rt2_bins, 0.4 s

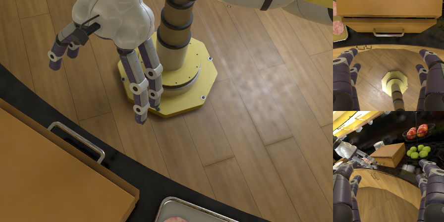R 609 -96 265, 55 80 -24, 73 -60 -33, 202, tips 29 -117 235, 29 116 235, -29 116 235, -29 -116 235. L 602 316 172, 32 10 -94, 27 -96 -1, 202, tips 30 116 234, 29 -117 235, -29 -117 235, -29 117 235. Camera 774 632 808, -33 -25 -91, -74 67 8

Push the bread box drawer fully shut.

1 128 128 128 128 128 128 0 128 128 128 128 128 128 128 128 128 128 128 128 128 128 128 128 128 128 0 128 128 128 128 128 128 128 128 128 128 128 128
